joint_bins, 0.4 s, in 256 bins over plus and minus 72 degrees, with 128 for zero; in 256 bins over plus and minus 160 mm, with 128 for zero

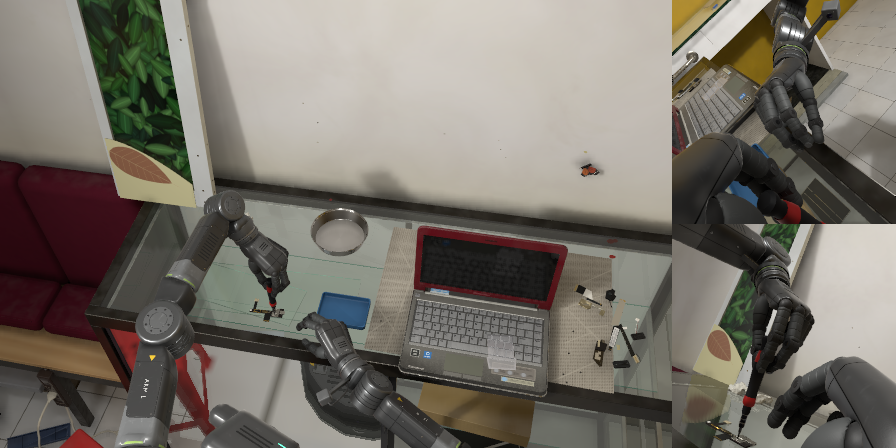R joints 47 32 -61 110 4 -22 71, 502 55 50, 39 72 -57, 62 26 74, 20, tips 15 29 125, 24 64 126, 6 64 125, -10 40 66, -21 39 60. L joints 98 14 -88 23 129 -104 -90, 574 150 109, -6 -3 -100, 31 95 -4, 8, tips 14 -35 124, 23 -60 127, 6 -56 125, -10 -43 56, -22 -42 51. Torso joints 372. Camera -336 -265 1422, 64 18 -75, 21 -98 -5

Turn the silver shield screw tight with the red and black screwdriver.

128 128 128 128 128 128 128 52 128 128 128 128 128 128 128 128 128 128 128 128 128 128 128 129 135 129 141 128 135 138 0 129 133 131 129 125 130 128 128 128 128 128 128 128 128 128 128
